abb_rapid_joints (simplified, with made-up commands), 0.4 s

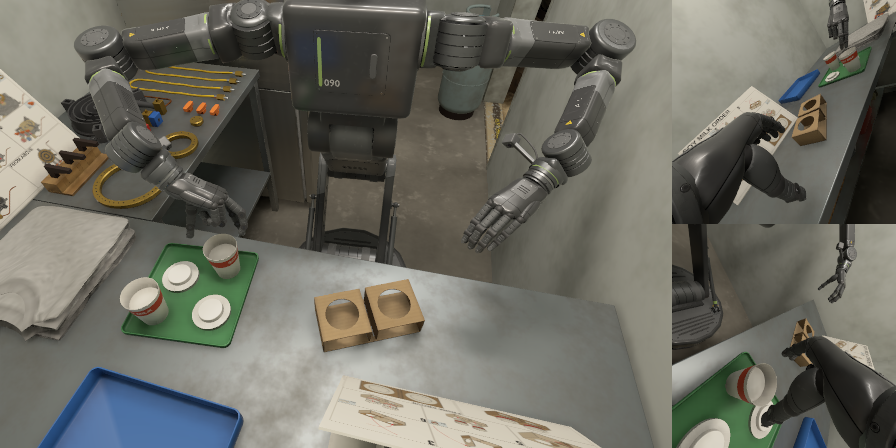R joints 72 74 -82 113 115 -55 -86, 385 -245 142, 33 9 -94, -27 96 0, 92, tips 15 -7 124, 23 99 126, 6 101 126, -10 40 66, -21 39 60. L joints 105 107 -125 127 -57 24 123, 328 308 154, 29 -28 -91, -65 65 -41, 89, tips 15 5 124, 21 -99 125, 4 -99 125, -13 -99 122, -27 -96 106. Torso joints 341. Base. Camera 851 85 763, -64 -10 -76, -15 99 0
T_ROB_R: MoveAbsJ [72.3,74.3,-82.0,113.0,114.7,-54.6,-86.2], v10, fine, tool0;
T_ROB_R: g_MoveTo 92.4;
T_ROB_R: Set_thumb [15.2,-7.5,124.4];
T_ROB_R: Set_index [23.1,98.7,126.5];
T_ROB_R: Set_middle [6.5,101.0,125.6];
T_ROB_R: Set_ring [-10.3,40.1,65.7];
T_ROB_R: Set_little [-21.3,39.1,59.6];
T_ROB_L: MoveAbsJ [105.1,106.7,-125.4,127.2,-57.4,24.1,122.6], v10, fine, tool0;
T_ROB_L: g_MoveTo 89.5;
T_ROB_L: Set_thumb [15.2,5.4,124.1];
T_ROB_L: Set_index [21.3,-99.1,125.3];
T_ROB_L: Set_middle [4.2,-99.1,125.5];
T_ROB_L: Set_ring [-12.5,-99.4,121.8];
T_ROB_L: Set_little [-26.9,-96.0,106.5];
Set_torso [340.8];
Set_base [0.0,0.0,0.0];

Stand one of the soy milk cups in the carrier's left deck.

T_ROB_R: MoveAbsJ [71.2,73.8,-82.3,112.2,114.4,-53.8,-87.2], v20, fine, tool0;
T_ROB_R: g_MoveTo 92.5;
T_ROB_R: Set_thumb [15.3,-7.7,125.0];
T_ROB_R: Set_index [23.2,101.4,125.6];
T_ROB_R: Set_middle [6.5,100.5,125.5];
T_ROB_R: Set_ring [-10.4,40.1,65.7];
T_ROB_R: Set_little [-20.9,39.1,60.2];
T_ROB_L: g_MoveTo 89.3;
T_ROB_L: Set_thumb [15.2,4.8,124.1];
T_ROB_L: Set_index [21.2,-99.4,125.3];
T_ROB_L: Set_middle [4.3,-98.5,124.8];
T_ROB_L: Set_ring [-12.5,-99.6,121.8];
T_ROB_L: Set_little [-27.8,-98.7,104.7];
